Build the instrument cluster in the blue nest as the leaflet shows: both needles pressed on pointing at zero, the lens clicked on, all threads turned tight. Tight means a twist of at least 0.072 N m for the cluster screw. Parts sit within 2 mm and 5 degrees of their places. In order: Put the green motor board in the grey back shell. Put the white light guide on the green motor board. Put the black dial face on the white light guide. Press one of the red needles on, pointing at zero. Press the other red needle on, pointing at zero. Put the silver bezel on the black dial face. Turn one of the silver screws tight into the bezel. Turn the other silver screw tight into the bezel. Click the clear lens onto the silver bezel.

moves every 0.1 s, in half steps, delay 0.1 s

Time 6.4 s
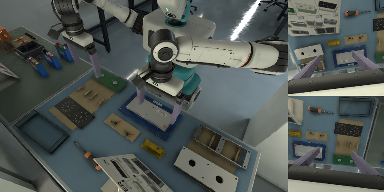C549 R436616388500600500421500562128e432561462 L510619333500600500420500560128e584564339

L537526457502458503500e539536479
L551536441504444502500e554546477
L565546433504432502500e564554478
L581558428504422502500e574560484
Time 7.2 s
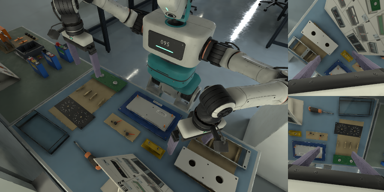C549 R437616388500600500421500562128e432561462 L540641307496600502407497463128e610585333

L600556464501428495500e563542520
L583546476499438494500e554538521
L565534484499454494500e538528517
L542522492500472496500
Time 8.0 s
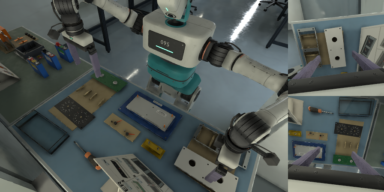C549 R436616388500600500421500562128e432561462 L565654299500600500445500417128e627598338

hold
R500512512500490500500 L500516500
R501528530500476500500 L500540500
R503546552500458500500 L498564501
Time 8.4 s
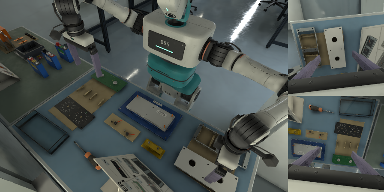C549 R437619391500600500416500554128e430562465 L565659299500600501445501417128e628599338

R504564570500442500500 L500578500498500501500
R503574580500434500500e466546576 L501568502
R504576584502430499500e472548577 L500548500
R504576584502430499500e476556577 L499526498
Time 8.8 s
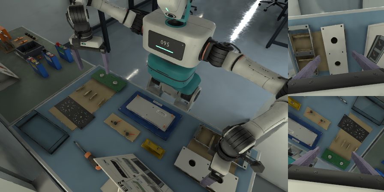C549 R438632406499600500401499515128e424570477 L565672299500600500445500417128e629602338

R504578584502430499500e482562579 L500510500
R505578586500430500500e490566581
R506576585500430500500
R505576583503430501500
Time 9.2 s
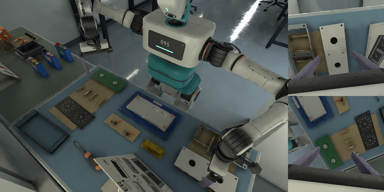C549 R439650425500600499408499461128e420583496 L565674299500600500445500417128e629603338

R504578581503432501500
R503578568502444499500
R503576547500460500500
R501562525501478502500
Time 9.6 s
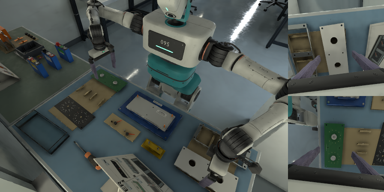C549 R440670442500600499438499422128e424602516 L565674299500600500445500417128e629603338

R501544509503492501500
R501524502
R498508501500500500500
R500500500
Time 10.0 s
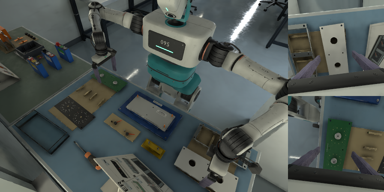C549 R440676443500600500441500419128e424604516 L565674299500600500445500417128e629603338

hold
R500500500500500500488
R502512499
R504530500
R503536501
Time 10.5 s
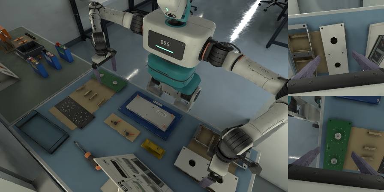C549 R440678443500600500441500419128e424604516 L565674299500600500445500417128e629603338

R503532501
R500520500
hold
hold
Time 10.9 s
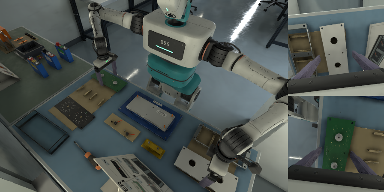C549 R441684443500600500441500419116e424604515 L565674299500600500445500417128e629603338

R500498500500502500472
hold
hold
hold
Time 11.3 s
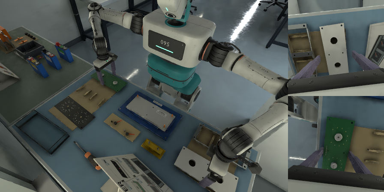C549 R441684443500600500440500420100e424604515 L565674299500600500445500417128e629603338

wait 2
R502478499
R503454498
R509442492
R520444479
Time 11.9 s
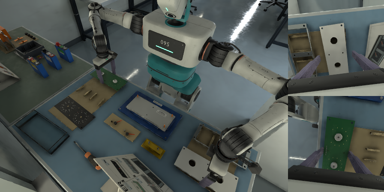C549 R441677443500600500440500420100e424603515 L565674299500600500445500417128e629603338

R545462454
R569484433
R583496420e472436363
R586500418e487442354
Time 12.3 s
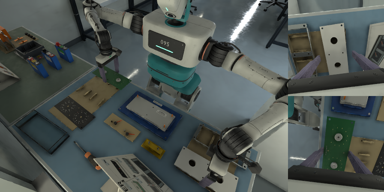C549 R453670431499600501440500420100e417591492 L565674299500600500445500417128e629603338

R586500418e503456354
R588500417e517466357
R587500415e532476362
R587500415e541482373
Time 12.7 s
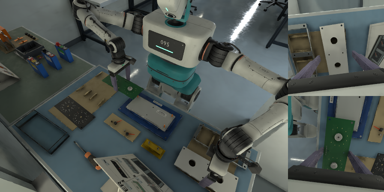C549 R472670413499600501440500420100e421583459 L565674299500600500445500417128e629603338

R587500415e552490380
R587500415496498498500e562498389
R587500415e566502400
R584500418e570504411
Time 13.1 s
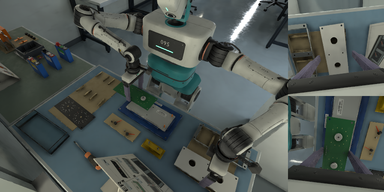C549 R491670394499600501441500419100e434581433 L565674299500600500445500417128e629603338

R576502424
R564508436
R538518459
R515526479
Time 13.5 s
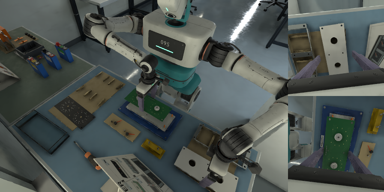C549 R505671381500600501441500419100e445583421 L565674299500600500445500417128e629603338

R504518491
R499506498
hold
hold
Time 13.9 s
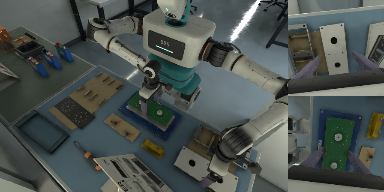C549 R508675378500600500441500419100e447586418 L565674299500600500445500417128e629603338

hold
R500502500
R502504499
R502506499
R500506500501500502500
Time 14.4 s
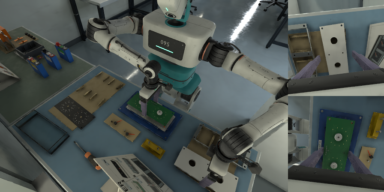C549 R508675378500600500441500419100e447586418 L565674299500600500445500417128e629603338

R500508500
R500510500
R500510500
R500508500
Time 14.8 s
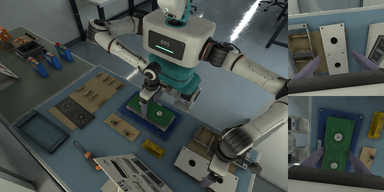C549 R508677378499600500441500419100e448587417 L565674299500600500445500417128e629603338

R500508500
R500510500
R500510500
R500508500
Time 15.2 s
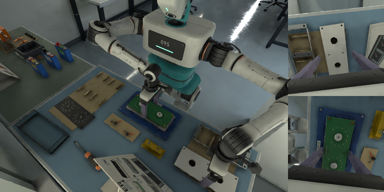C549 R508680378499600500441500419100e448589417 L565674299500600500445500417128e629603338

R500508500
R500510500e502500499
R500510500e502498499
R500508500
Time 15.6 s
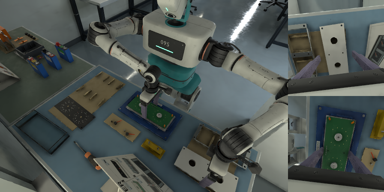C549 R508682378499600500441500419100e448589416 L565674299500600500445500417128e629603338

hold
R500500500 L500500500
hold
hold
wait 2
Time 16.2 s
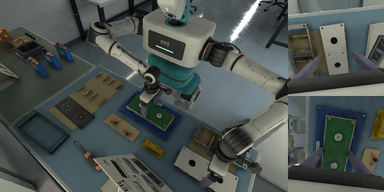C549 R508682378500600500441500419100e448589416 L565674299500600500445500417128e629603338

hold
R501500502500500500516
hold
hold
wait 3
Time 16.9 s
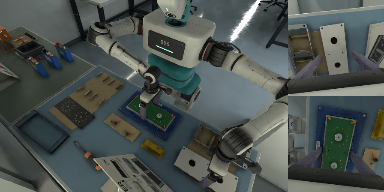C549 R508682378500600500441500419116e448589416 L565674299500600500445500417128e629603338

R500478500 L500514500500500500488
R497454499500500500512 L498528501
R486438499 L498530501
R468436501 L498526501
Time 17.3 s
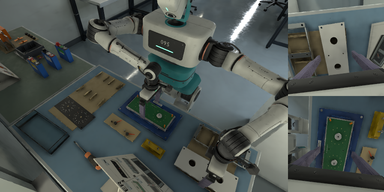C549 R507675378499600500441500419128e448587418 L565678299500600500445500417116e628603338

R436456501 L498522501
R406480503e444492554 L500520500
R390496503e441500561 L500512500
R389500501500502500500e445508561 L500502500500500500472
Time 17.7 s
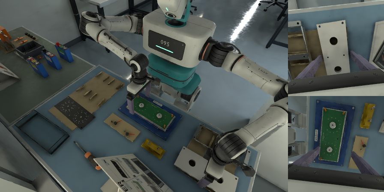C549 R491667379500600500441500419128e439583427 L564683299500600500445500417116e628605338

R389500501e452510559
R388500499e458510555
R389502501e465512551 L500500500
R389502501501502502500e470512548
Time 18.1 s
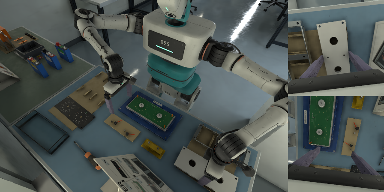C549 R463667379500600500440500420128e426586443 L564683299500600500445500417099e628604338

R389500501e475516543
R389500501e480510540
R389500501
R389500501
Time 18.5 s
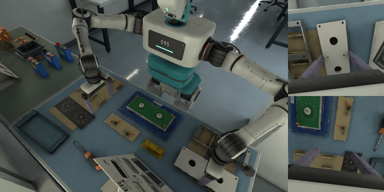C549 R438667380500600500440500420128e421589452 L565683299500600500445500417099e628605338

R389500501498502501500
R389500501
R389504501501502502500e498510501
R395512500e503508489
